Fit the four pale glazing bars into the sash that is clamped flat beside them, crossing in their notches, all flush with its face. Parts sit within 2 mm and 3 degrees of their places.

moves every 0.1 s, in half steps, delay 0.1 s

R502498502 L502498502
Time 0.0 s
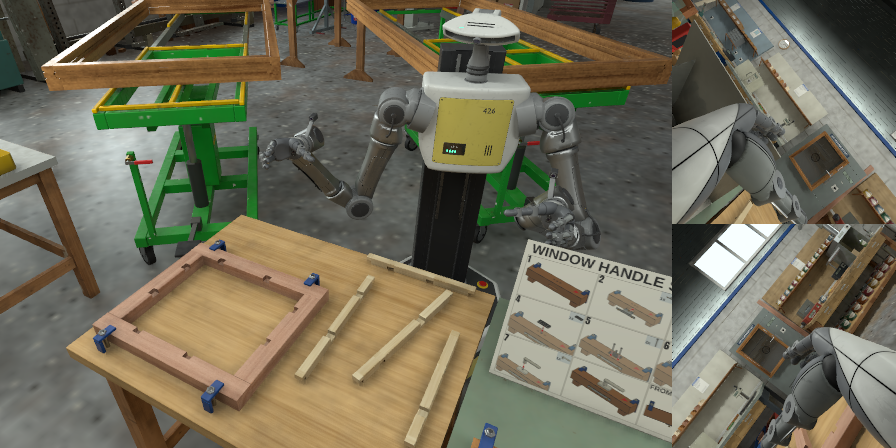C534 R466635533529491405405487472103t509490633i525612635m507613635r489613631e517716608 L605638458410484461458514590103t509510633i525388635m506387635r489387631e689707543

R502494502 L502494502
R502486502e500488498 L502486502e500488500
R502474502e502474498 L502474502e500476502
R502462502e504462498 L502462502e498462502
R502452502e496456500 L502452502e500456498
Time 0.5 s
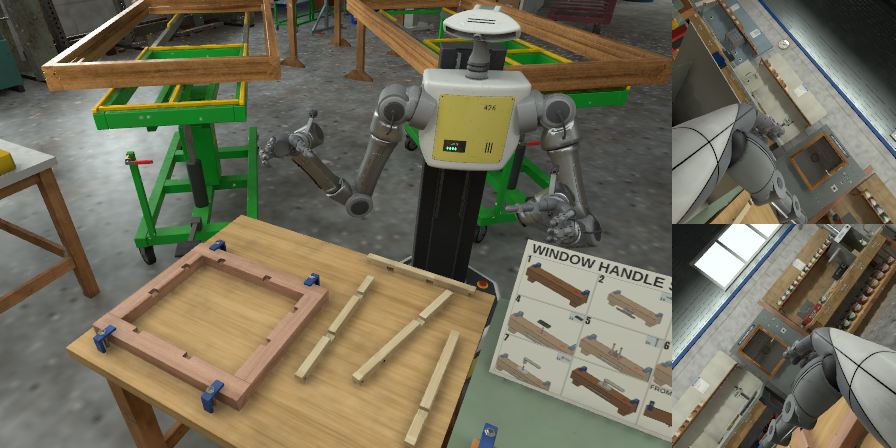C534 R466632533529491405405487472103t509490633i525612635m507613635r489613631e517714608 L605635458410484461458514590103t509510633i525388635m506387635r489387631e689704543

R502442502e488452499 L502444502e501450490
R502444502e488452499 L502444502e501452490
R502452500e498456498 L502452502e500456498
R502454500e500456498 L502454500e498456500
R504452502e500456498 L502454500e500456500
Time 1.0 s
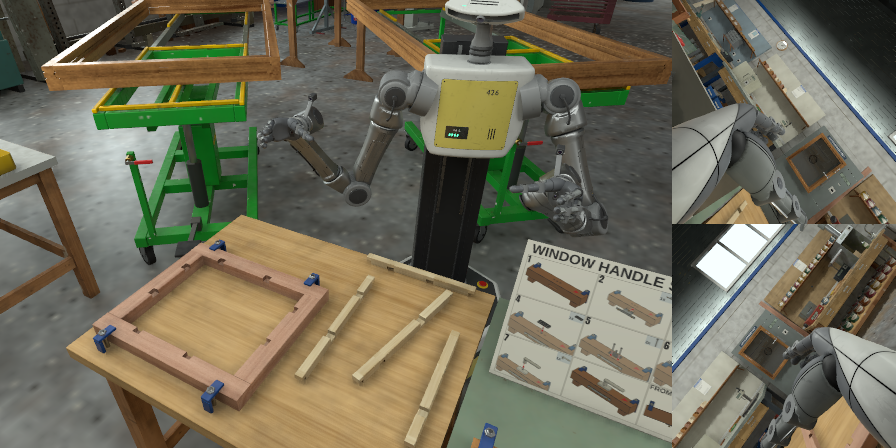C534 R466619533529492405405487472103t509490633i525612635m507613635r489613631e515702608 L605622458409484461458514590103t509510633i525388635m506387635r489387631e689692542

R504456502e502456500 L502456502e500456502
R502456502e504458500 L502458502e500458502
R502454502e502456498 L502456502e500456502
R502452502e498454498 L502452502e500454498
R502454502e500456498 L502454502e500456500
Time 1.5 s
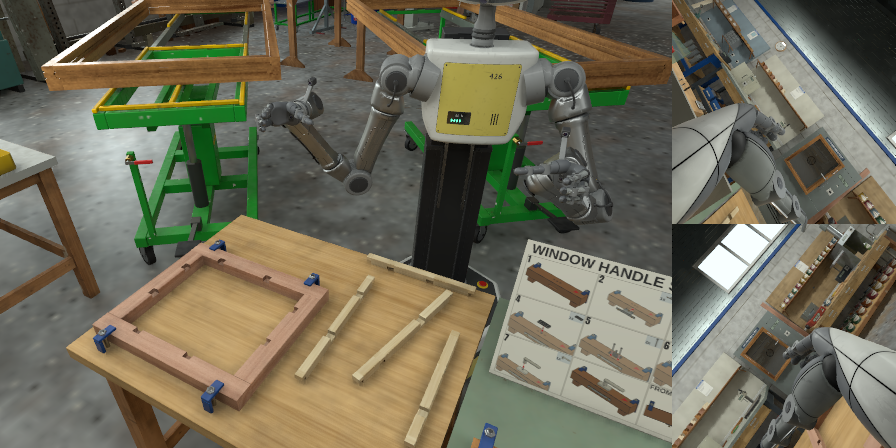C534 R466607533529492405405487472103t509490633i525612635m507613635r489613631e515690608 L605610458410484461458514590103t509510633i525388635m506387635r489387631e689681542

R502454502e500456498 L504454502e500456500
R502454502e502456498 L504456502e500456502
R502452502e500454498 L502454502e500454500
R504454502e502456500 L502454502e498456500
R504460502e508458499 L502460502e498458504
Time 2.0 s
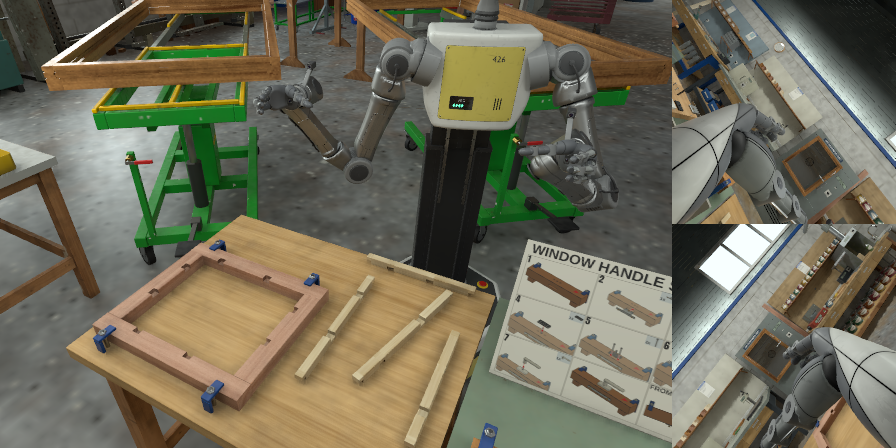C534 R466595533529492405405487472103t509490633i525612635m507613635r489613631e515679608 L605598458410484461458514590103t509510633i525388635m506387635r489387631e690669542

R502470502e514464499 L502470502e499466510
R502484502e510480499 L502484502e499480508
hold
hold
hold
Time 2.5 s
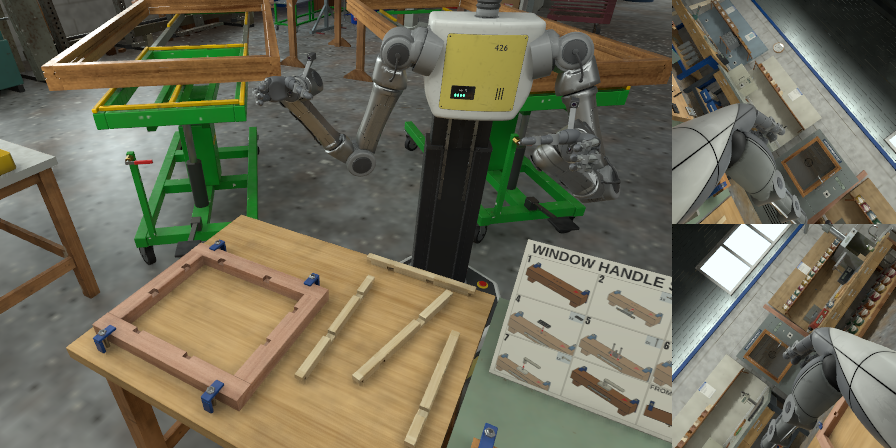C534 R466591533529492405405487472103t509490633i525612635m507613635r489613631e517672608 L605593458409484461458514590103t509510633i525388635m506387635r489387631e689662544

R502496502
hold
B502497500
B509490500
B518480500
B526470500
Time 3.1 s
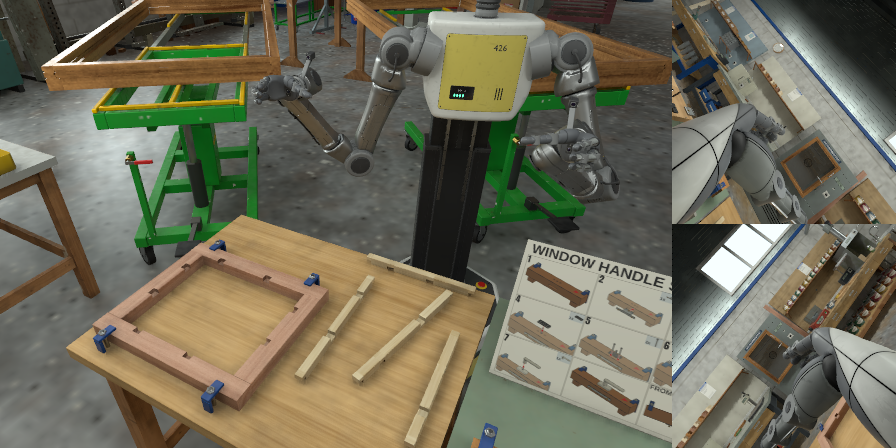C534 R464590531529491405405487472103t509490633i525612635m507613635r489613631e515672607 L603593457410484461458514590103t509510633i525388635m506387635r489387631e687662542

B533462500
B538456501
B542452501
B543450500
B543451500
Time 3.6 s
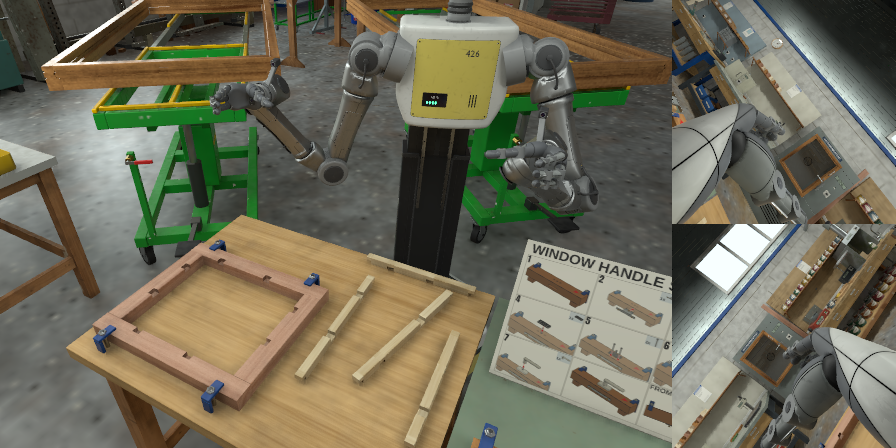C534 R440590514529492405405487472103t509490633i525612635m507613635r489613631e494672592 L579593440410484460458514590103t509510633i525388635m506387635r489387631e666662528

B540454500
B535460500
B529467500
B521476500
B512486500
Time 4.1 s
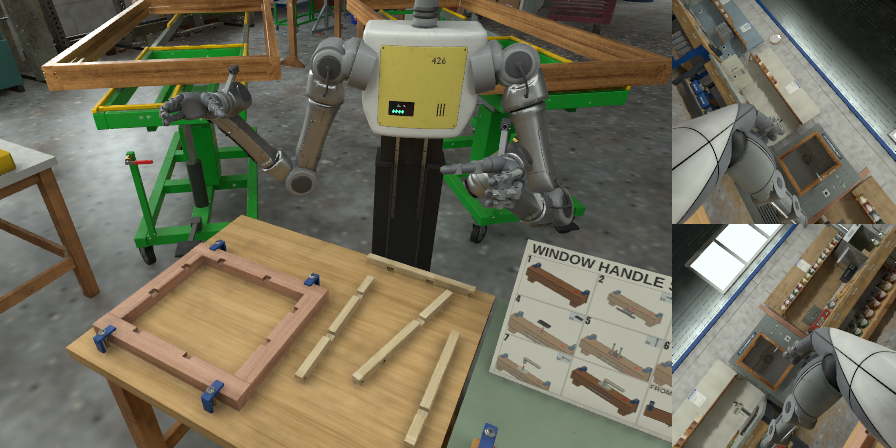C534 R416591499529492405405488472103t509490633i525612635m507613635r489613631e469672576 L555593424410484460458514590103t509510633i525388635m506387635r489387631e642662511

hold
hold
hold
hold
hold
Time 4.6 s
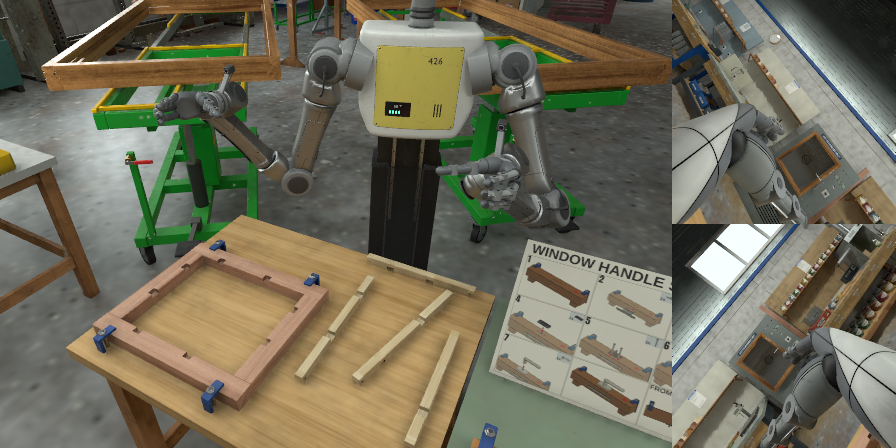C534 R415590498529491405405487472103t509490633i525612635m507613635r489613631e465672574 L554593424410484460458514590103t509510633i525388635m506387635r489387631e638662509

hold
hold
hold
hold
hold
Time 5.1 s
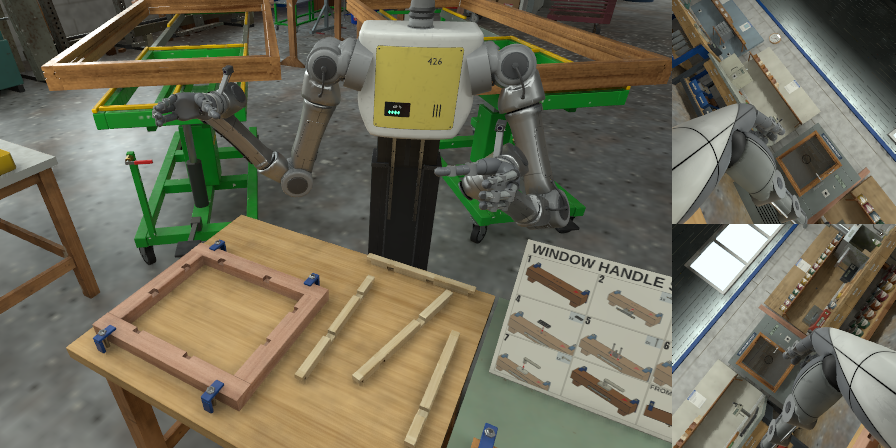C534 R414590498529491405405487472103t509490633i525612635m507613635r489613631e465672573 L553593423410484460458514590103t509510633i525388635m506387635r489387631e638662508

R505508484504500498500t500501500i500499500m500499500r500499500
R511520463510500497500t501504501i500495501m500495500r500495500
R520534437518502496500t501508500i500492500m500492500r500492500
R525544418526504496500t502510500i500491500m500490500r500490500e498502460
R530550406531504495500t502510500i500491500m500490500r500490500e487498467
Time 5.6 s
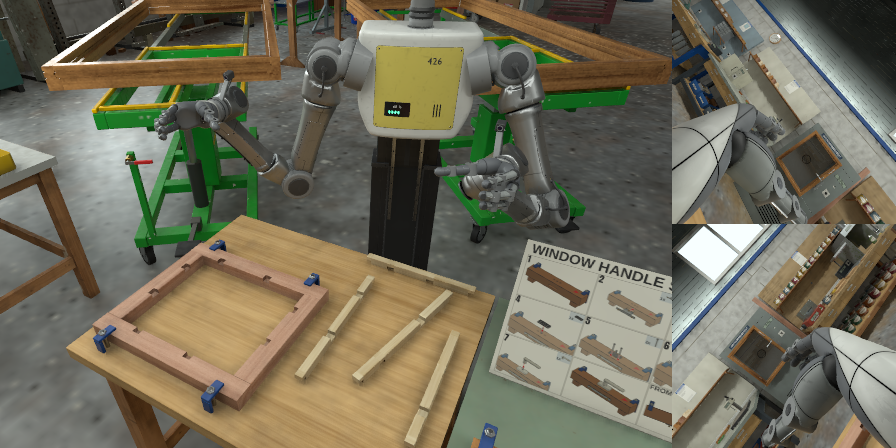C534 R417596488528500404404492472092t510497634i525605636m507606635r489606631e466672571 L553593423410484460458514590103t509510633i525388635m506387635r489387631e638662509

R531552404531506493500t502510500i500491500m500489500r500490500e478494474
R532554406531506495500t502510500i500490500m500489500r500490500e485496461
R534556411533508495500t502510500i500489500m500489500r500489500e500498436
R540558411533508495500t502510500i500489500m500489500r500489500e495496439
R541556417533508495500t502511500i500489500m500489500r500489500e486492449
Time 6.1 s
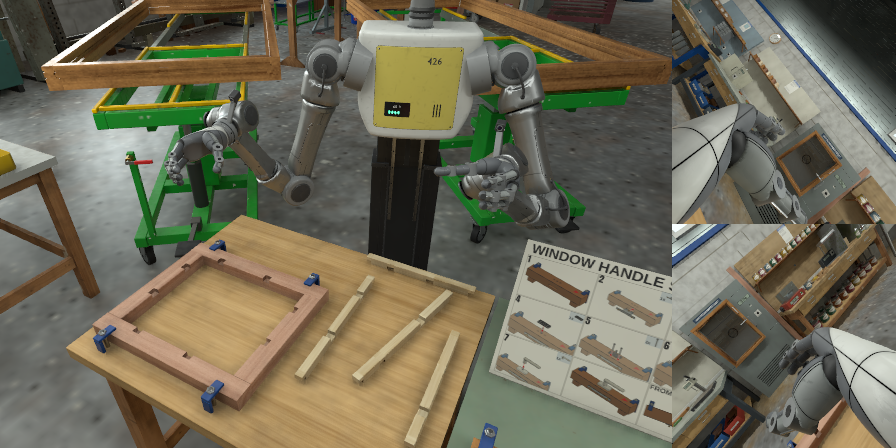C534 R425612463524524406403504476060t512513634i525589636m506589635r489589631e465672560 L553593423410484460458514590103t509510633i525388635m506387635r489387631e638662509

R531542443524508496500t502510501i500490500m500490500r500490500e489492461
R519524468516506497500i500495500m500495500r500495500e499494470
R516514483510504499500t500502500i500496500m500497500r500496500e504498476
R513512485508502499500m500499500e495496484
R514512481508502499500t500506498i500495499m500497499e457486506
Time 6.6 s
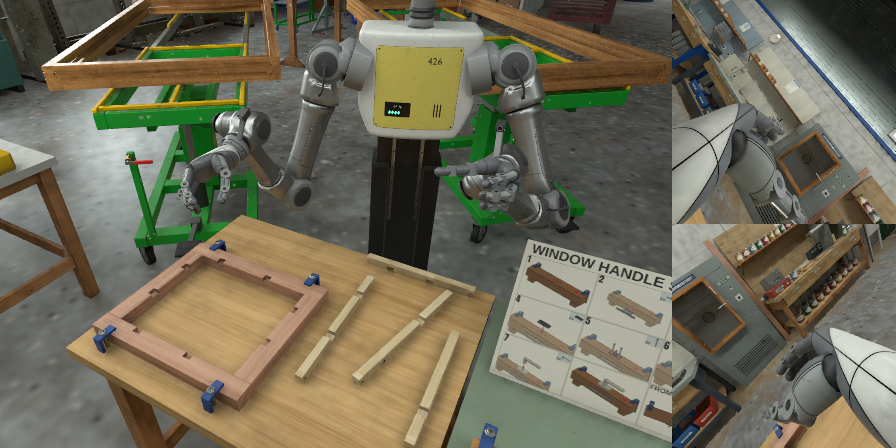C534 R431621452520538410402509482038t514524634i525578636m506578635r489578631e465671551 L553593423410484460458514590103t509510633i525388635m506387635r489387631e638662509

R514510479508502499500t500501500i500500499m500499500e398464535
R514508481508502499500i500501500e328422561
R518518483510502497500t500498501e290372564
R522530480514504497500e297334530
R526536476518506498500e351348483
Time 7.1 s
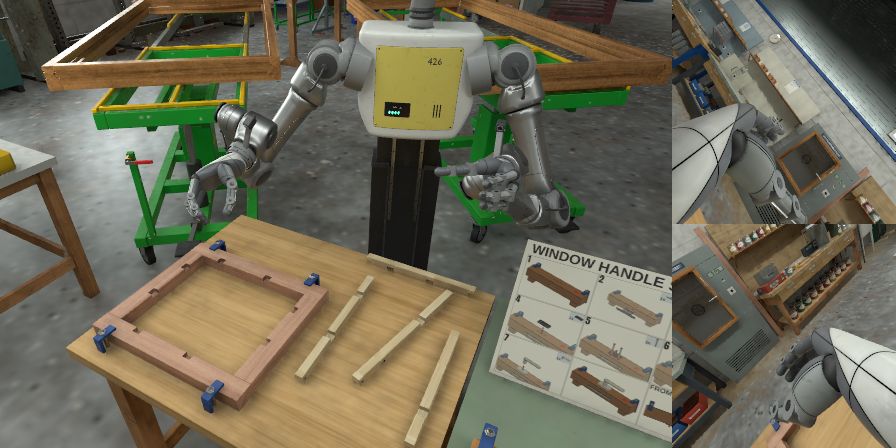C534 R436626446518545413402512486035t514524634i525576635m506576635r489577631e434656559 L553593423410484460458514590103t509510633i525388635m506387635r489387631e638662509

R529534472518508498500e410388448
R541538469522508496500e451418419
R551548466528512496500e475438393
R561556467530514497500e499456379
R569560472530514499500e521476377
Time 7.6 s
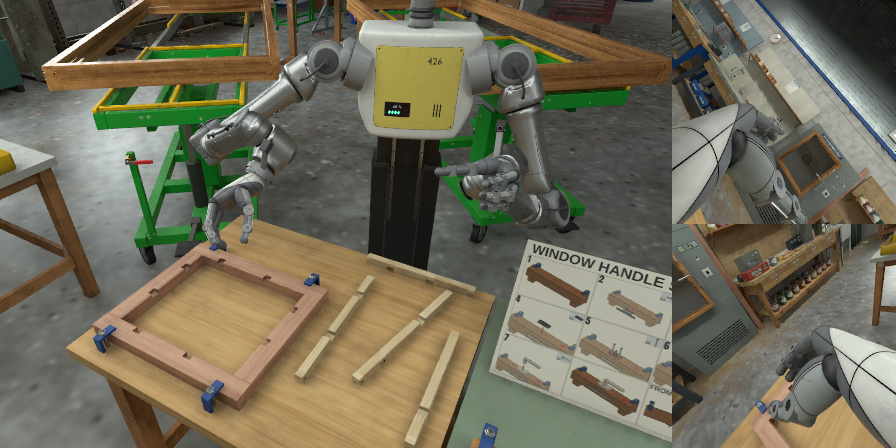C534 R446638438511560421401515498035t514525634i525576635m506576635r489577631e412629545 L553593423410484460458514590103t509510633i525388635m506387635r489387631e638662509

R574560478530516499500e537490383
R577560487530518499500e548494386
R581558493530516499500e540462383
R580556499528516498500e529416374
R578554505526518500500e538394367
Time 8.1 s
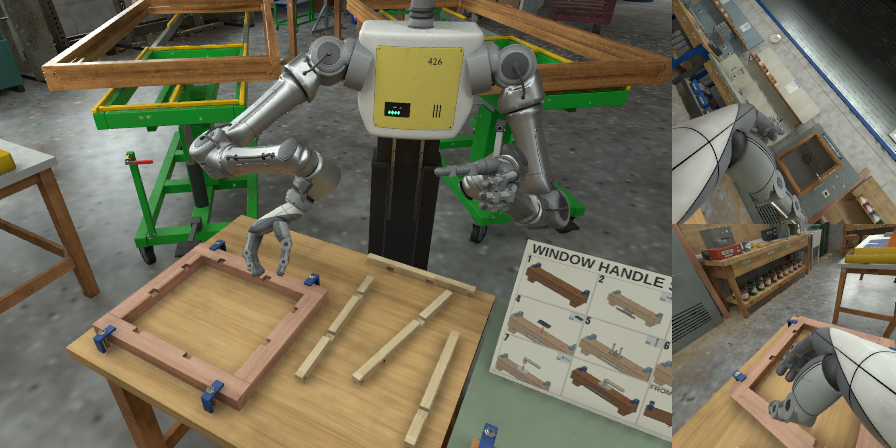C534 R464655435500578438402514517035t514525634i525576635m506576635r489577631e421624516 L553593423410484460458514590103t509510633i525388635m506387635r489387631e638662509

R579556511528520500500e559408373
R585558516530520501500e582440387
R589560520530520501500e597468402
R586560522526520502500e601492421
R576558521522518502500e593510442
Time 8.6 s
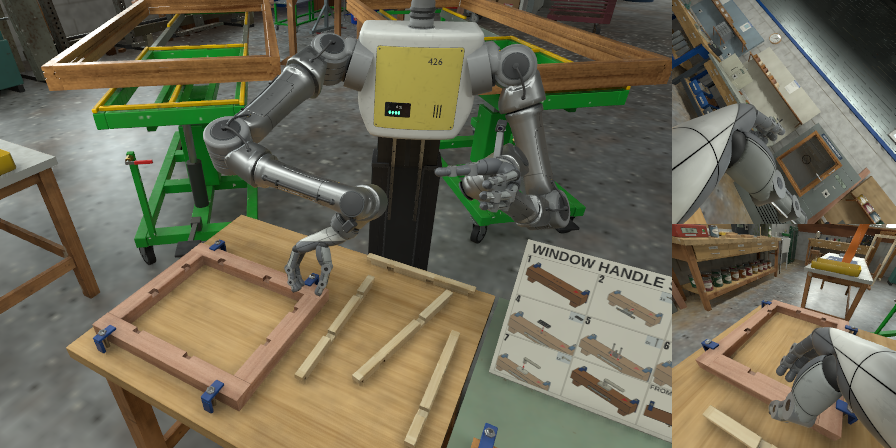C534 R484672440487590458407504537035t514525634i525576635m506576635r489577631e439605486 L554593423410484460458514590103t509510633i525388635m506387635r489387631e638662509

R559550517518512500500e572512462
R533536511510506499500e542506480
R512522505e521500490
hold
R500502502
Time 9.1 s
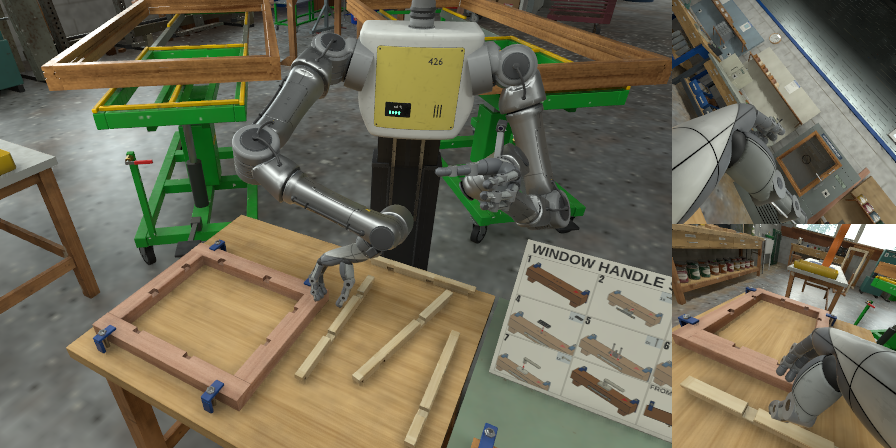C534 R494682443483593468410499544035t514525634i525576635m506576635r489577631e455607477 L554593423410484460458514590103t509510633i525388635m506387635r489387631e638662509

hold
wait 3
R500496504
hold
hold
hold
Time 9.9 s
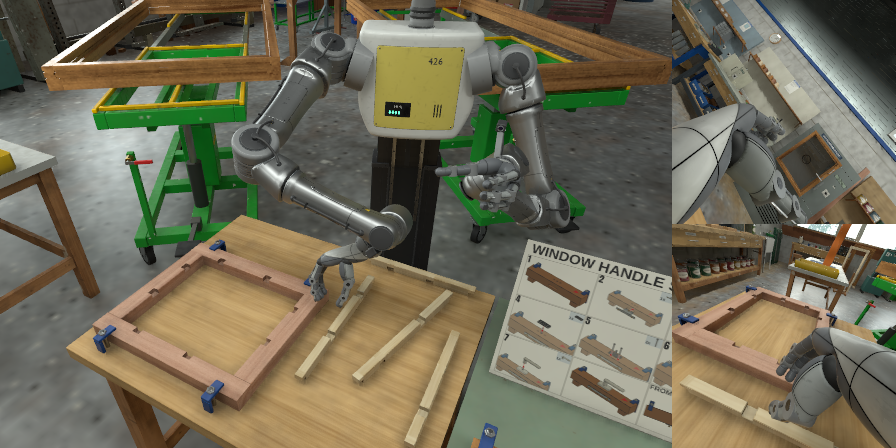C534 R494682443483593468410499544035t514525634i525576635m506576635r489577631e455606477 L554593423410484460458514590103t509510633i525388635m506387635r489387631e638662509

R514510505500502500500e517500491
R526524506500504500500e534498483
R534542507500504500500e548500478
R534554505500504498500e552500479
R522560504e548500482
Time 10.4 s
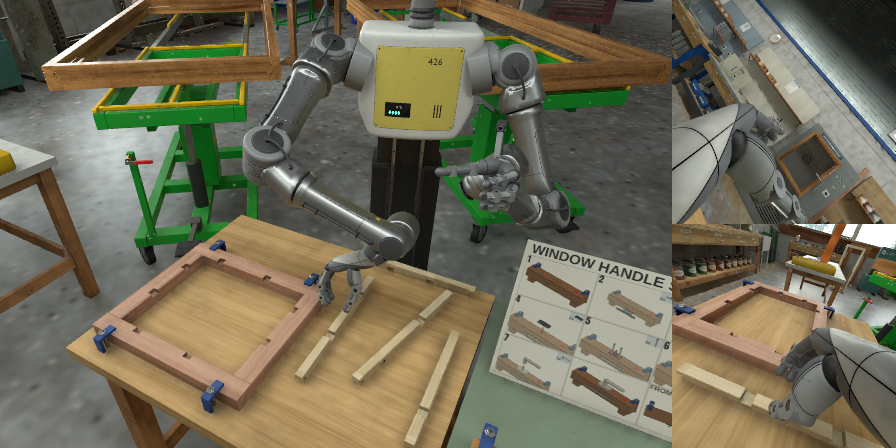C534 R499688444483593468411499546035t514525634i525576635m506576635r489577631e461606475 L554593423410484460458514590103t509510633i525388635m506387635r489387631e638662509

R508558503e541500486
R500546502e527506494
R498532504
R498516504
hold
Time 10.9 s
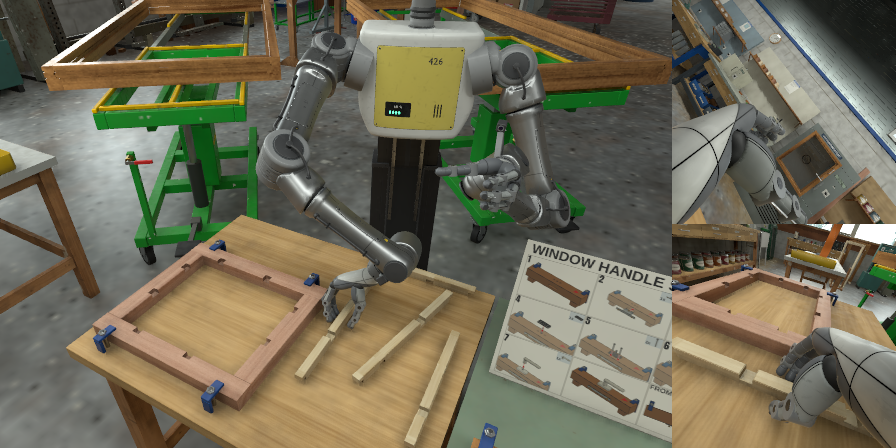C534 R501701444483593469412499547035t514525634i525576635m506576635r489577631e469608472 L554593423410484460458514590103t509510633i525388635m506387635r489387631e638662509

Rr500501500
hold
Rt501508500i500494500m500494500
R500498502498500500500t502511501i502495501m501495501
Rt502511500i502495500m501495501
Rt502512499i501495500m500494500
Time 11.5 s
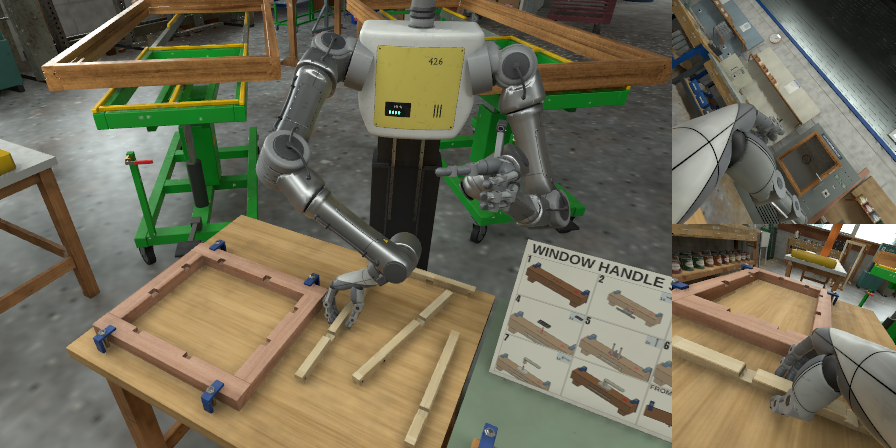C534 R501701444483593468412500547023t516533635i526572636m507572636r489577631e469608473 L554593423410484460458514590103t509510633i525388635m506387635r489387631e638662509

Rt502510499i500495500m499493500
R500500502t502513498i499495500m499493499
Rt503518496m500493499
Rt504520494i499495500m500492498
Rt504520494i500495500
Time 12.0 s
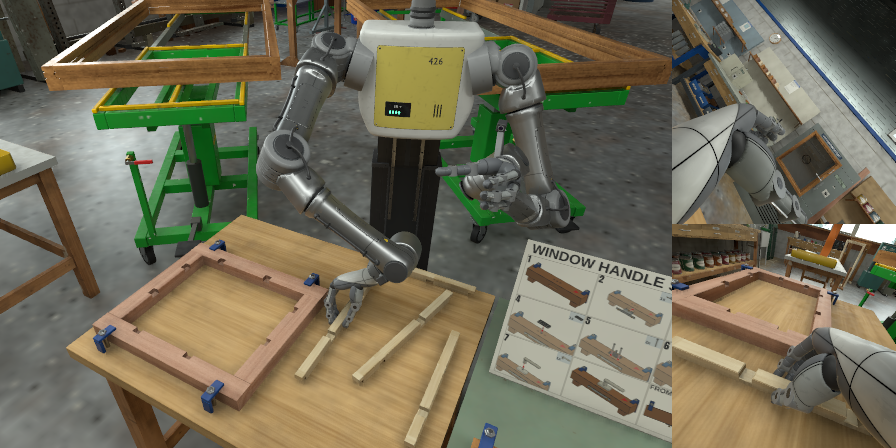C534 R501701444483593468412500547015t516538636i527570637m507569638r489577631e469608473 L554593423410484460458514590103t509510633i525388635m506387635r489387631e638662509

hold
Rt504519494
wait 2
R498490502
R498474502
R498454502
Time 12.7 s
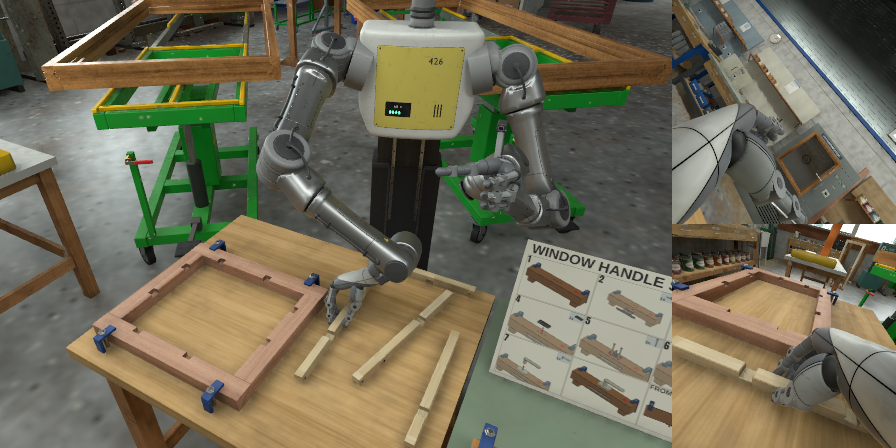C534 R501700445483593468412500547015t517540635i528571638m507571639r489577631e469608472 L554593423410484460458514590103t509510633i525388635m506387635r489387631e638662509

R496438502e487452489
R488436501e487438487
R480446502e485444491
R484468503
R492486503
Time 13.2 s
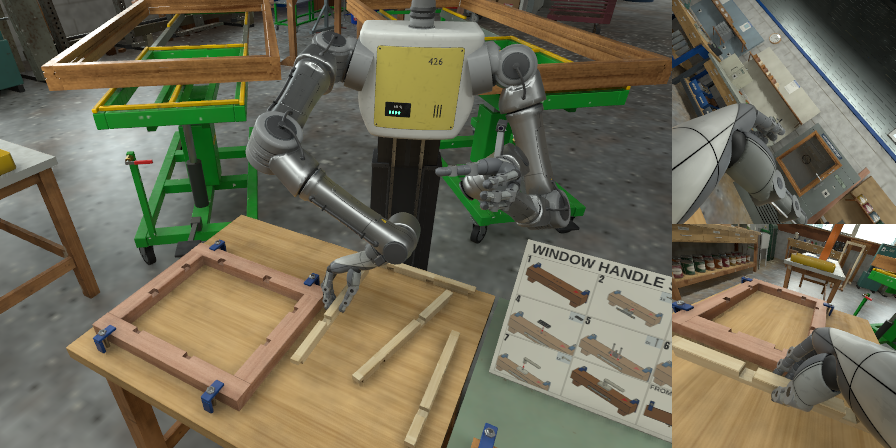C534 R499687444483593468411500547014t517540635i528572638m507571639r489577631e465596470 L554593423410484460458514590103t509510633i525388635m506387635r489387631e638662509

hold
hold
R492490503500494500500
R478480504500488500500
R457478504500478502500
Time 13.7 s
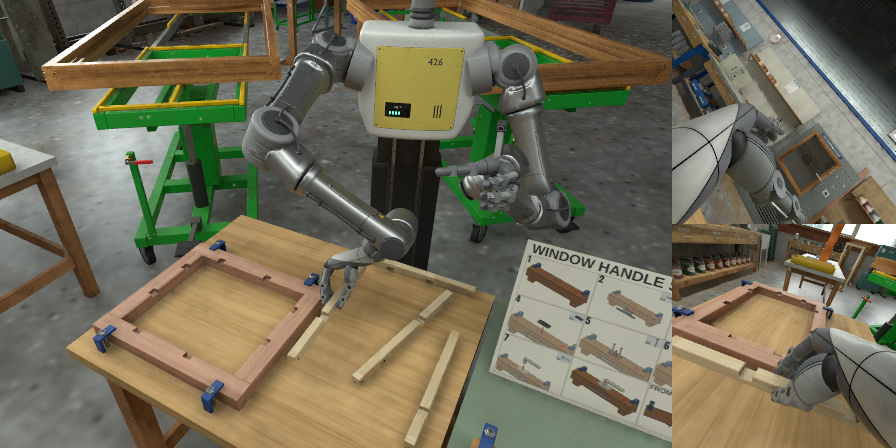C534 R498685445484593468411500545014t517540635i528572638m507571639r489577631e464593470 L554593423410484460458514590103t509510633i525388635m506387635r489387631e638662509

R443484507500470502500
R435490506498464502500
R431494506498464502500
R431498508500464502500
R431498506500462502500
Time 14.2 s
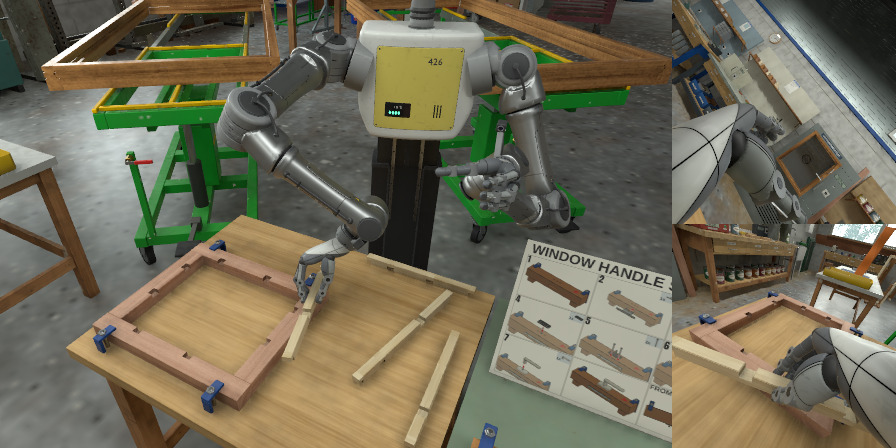C534 R484682445492593464402499520014t517540635i528572638m507571639r489577631e451584474 L554593423410484460458514590103t509510633i525388635m506387635r489387631e638662509

R431496506500462502500
R431496506500462502500
R431498506500464502500
R431498506498464502500
R433496506498462502500
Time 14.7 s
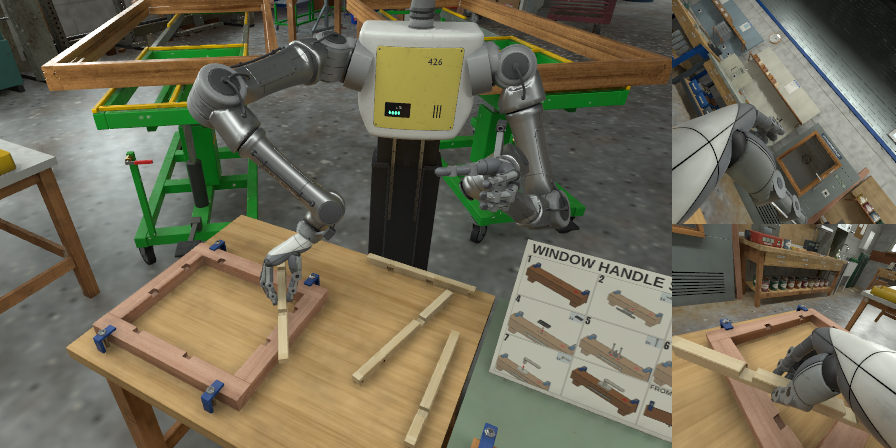C534 R466682445503593463401498486014t517540635i528572638m507571639r489577631e435575483 L554593423410484460458514590103t509510633i525388635m506387635r489387631e638662509

R433496506500462502500
R431496506500464502500
R431498506500464502500e457470552
R431496506498462502500e457476558
R431496504498462504500e447490576
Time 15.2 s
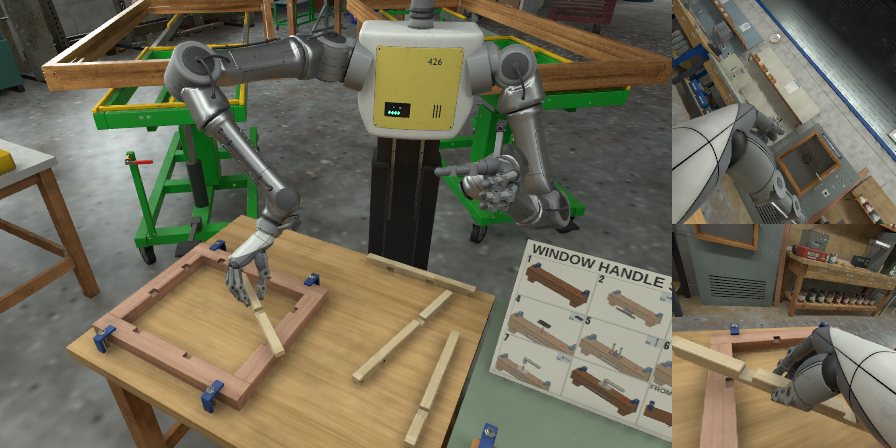C534 R449682445514593465411497454014t517540635i528572638m507571639r489577631e421567497 L553593423410484460458514590103t509510633i525388635m506387635r489387631e638662509

R433498506500462502500e432512604
R433498504500464502500e429536626
R429496504498464502500e441534621
R427496504498462504500e462520593
R434494502498464502500e479506560
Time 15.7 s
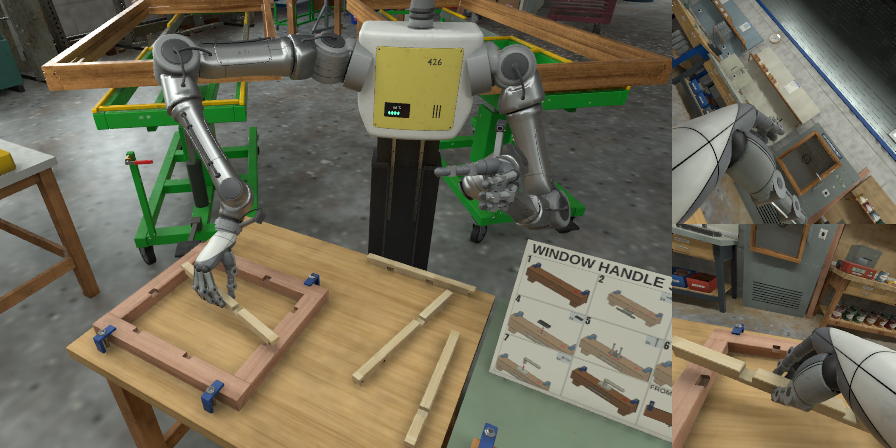C534 R432682446523593472432495427014t517540635i528572638m507571639r489577631e405570522 L553593423410484460458514590103t509510633i525388635m506387635r489387631e638663508

R444500503498468502500e489504535
R462514503498480500500e492522521
R478526502498490500500e495534508
R492530501498496500500e496536502
R500526502e498534502
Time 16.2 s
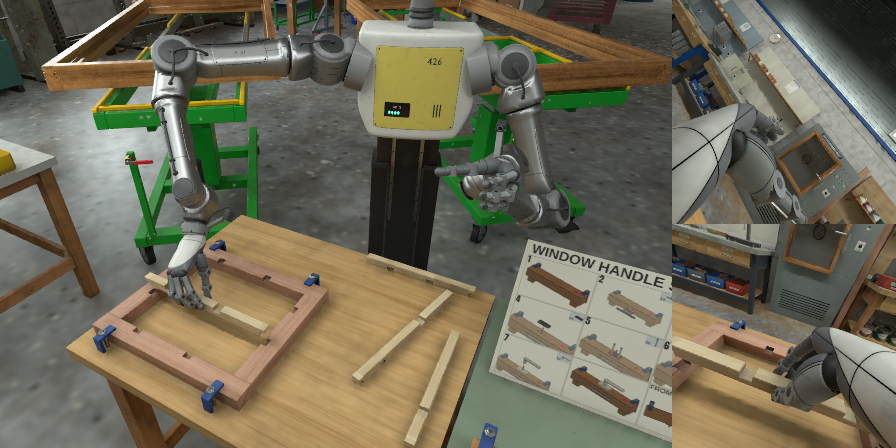C534 R420685446527593477451493413014t517540635i528572638m507571639r489577631e401573532 L553593423410484460458514590103t509510633i525388635m506387635r489387631e638662509

R502512502e498520502
Re498510500
hold
hold
hold
